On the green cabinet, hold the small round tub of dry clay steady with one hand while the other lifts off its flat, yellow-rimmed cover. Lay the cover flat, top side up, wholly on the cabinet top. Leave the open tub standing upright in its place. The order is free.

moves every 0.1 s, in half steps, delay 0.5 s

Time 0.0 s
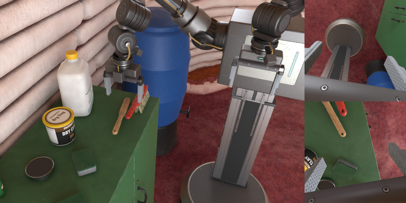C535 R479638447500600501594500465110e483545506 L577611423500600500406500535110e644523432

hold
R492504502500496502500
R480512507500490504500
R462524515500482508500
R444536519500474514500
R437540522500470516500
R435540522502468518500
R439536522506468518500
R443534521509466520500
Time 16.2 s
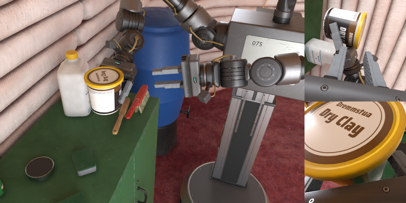C535 R466621422467548419407500537096e486542525 L503599418404521517480402507030e630569395

hold
hold
R500500500 L484498504
L470496507
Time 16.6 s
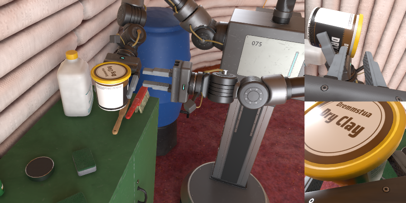C535 R472616421475548416404500528096e487541528 L495598417403501523499400501030e625583394

L460498511
L462500511
L470500509
L482498504
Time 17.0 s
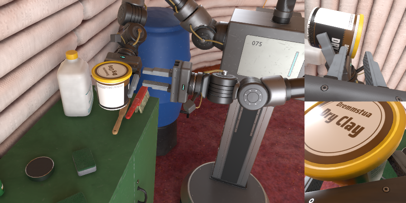C535 R472616421475548416404500528096e488541528 L495598417403500523500400500030e624584394

L492498502
hold
hold
L500500500500500500491
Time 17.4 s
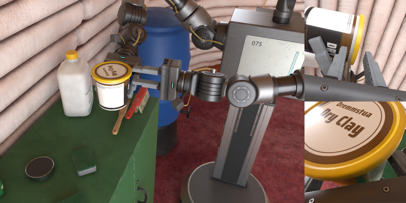C535 R472616421475548416404500528096e488541528 L488597419403500524500400500030e618586398

hold
hold
L502500500500500500491
L502500500500500500491
L502498500500500500492
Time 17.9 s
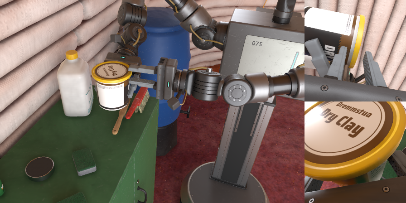C535 R473616421475548416404500528096e488541528 L485597419403500523500400500030e615587400

L500498500500500500495
L500500500500500500496
hold
L502500500500500500497
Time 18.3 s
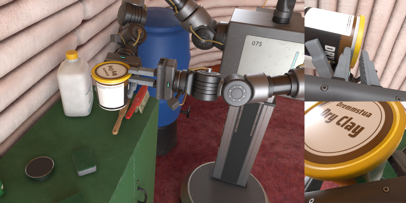C535 R472616421475548416404500528096e488541528 L485597419403500523500400500012e615587401

L502500500500500500497
L502500500500500500497
hold
hold
hold
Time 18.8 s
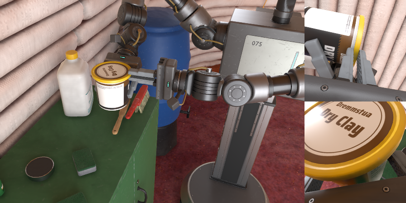C535 R472616421475548416404500528096e488541528 L485597419403500523500400500009e615587401

hold
L500492502
L502484502
L502474502
L506468500
L526470493
L546470489
L556480487500502500500
L550492489
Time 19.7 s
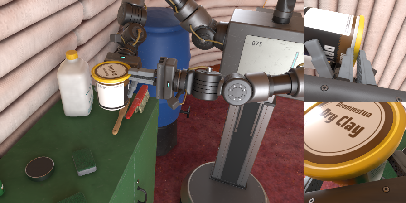C535 R472616421476548416404500528096e488541528 L485597419403501523500400500009e615586401

L530498493
hold
hold
hold
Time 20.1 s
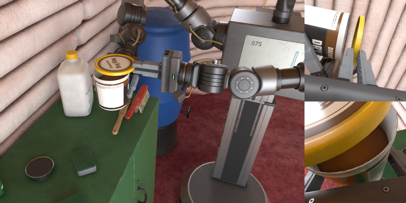C535 R472616421476548416404500528096e488541528 L490590418403500523500400500009e620581398

R486512504500506500500 L502500500
R468528509500514500500
R444550515500524500500
R425564522500532500500
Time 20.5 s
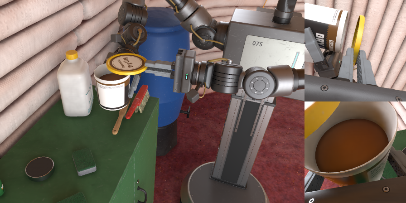C535 R473616421475548416404500528096e488541528 L497589416403500524500400500009e626579394

R415572528500536500500e467538469
R415574532500538500500e469538467
R417572534500538500500e469542467
R417572538500538500500e471544467
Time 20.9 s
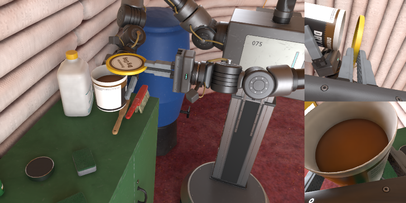C535 R469619422472548417405500532096e486543528 L497589417403500524500400500009e626579394

R417570540500536500500e473544467
R417570544500536500500e475544467
R417568548500538500500
R419570550500538500500
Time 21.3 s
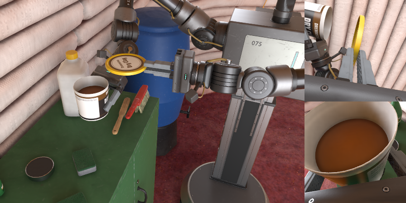C535 R453633427453548426416500554096e479550522 L496589417403500524500400500009e626579394

R425570550500536500500
R431574550500534500500e479560469
R445584541500526500500e479568465
R463590527500518500500e481572464
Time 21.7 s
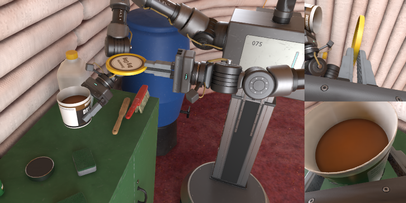C535 R435648435435548441433500574096e473560516 L496589417403500524500400500009e626579394

R484578514
R498558506
R504536502500500500500
R504520500
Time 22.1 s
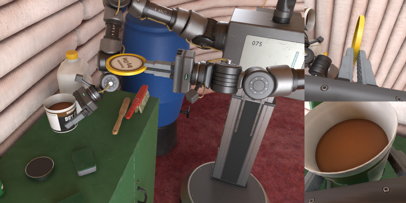C535 R421661445423548458452501588096e468571510 L496589416403500524500400500009e626579394

R502508500
R500502500502500500514
R500502500
R502502500500500500500
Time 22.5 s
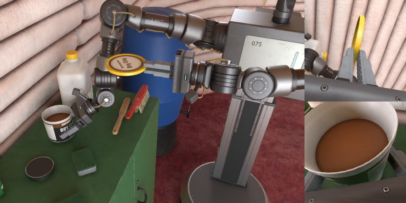C535 R414680450419548466462501592096e465584503 L496589416403500524500400500009e626579394

hold
hold
hold
hold
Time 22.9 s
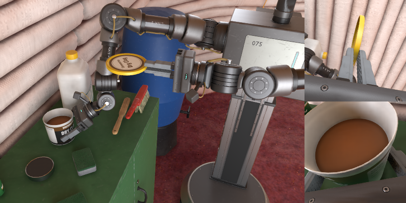C535 R414682450419548467462501593096e465586502 L496589417403500524500400500009e626579394

R514494506 L502504498
R530488511502498500500 L502510498500502500500
R548478517506498496500 L506518496500506500500
R563466520510496492500e507456530 L508524494500508502500
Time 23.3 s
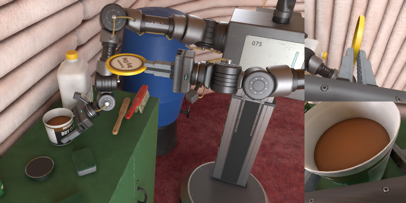C535 R414683450419548467462500593110e465586502 L496589417403500524500400500009e626579394

R577450522518492484500e515434530 L510532492500510502500
R583438522523488479500e525412521 L510538494500512500500
R577432520527486477500e534402513 L510544496500516500500
R566434518529484477500e544396505 L510548500500518500500
